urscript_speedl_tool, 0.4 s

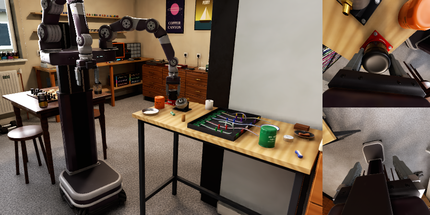R -405 269 1293, 0 100 0, -76 0 -65, 94. L 86 416 1616, 0 100 0, -99 0 14, 69. Base. Camera 486, 0 31 95, 100 -1 0

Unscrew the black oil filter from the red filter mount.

speedl(in_tool([0.000, 0.000, 0.000, 0.00, 0.00, 0.00]), a=5) # right
rq_move(0) # right
speedl(in_tool([0.000, 0.000, 0.002, 0.00, 0.00, -2.09]), a=5) # left
rq_move(96) # left
set_base([0.000, 0.000, 0.000])
